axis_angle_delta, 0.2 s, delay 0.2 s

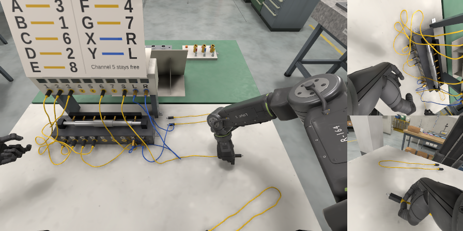R 402 -245 26, 11 -41 -90, -99 6 -14, 0, tips 14 30 90, 16 44 91, 6 37 55, -8 33 50, -18 33 45. L 360 440 237, 36 -92 -16, 0 -17 99, 23, tips 14 -15 91, 14 -64 92, 6 -37 62, -8 -34 55, -18 -33 50. Base. Head 0 53. Camera 128 2 676, 61 0 -80, 0 -100 0

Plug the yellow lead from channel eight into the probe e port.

right position: 0.0 0.1 2.7; rotation: -0.09 -0.65 0.76 0.7; thumb: 0.1 0.6 -0.3; index: 0.1 -0.5 -0.3; middle: 0.0 0.1 -0.3; ring: 0.0 0.1 -0.2; little: 0.0 0.1 -0.2
left position: 0.0 0.0 0.0; gripper: 2.4; thumb: 0.0 0.1 0.1; index: 0.0 0.0 0.0; middle: 0.0 0.0 0.0; ring: 0.0 0.0 -0.1; little: 0.0 0.0 0.0
base: 0.0 0.0 0.0
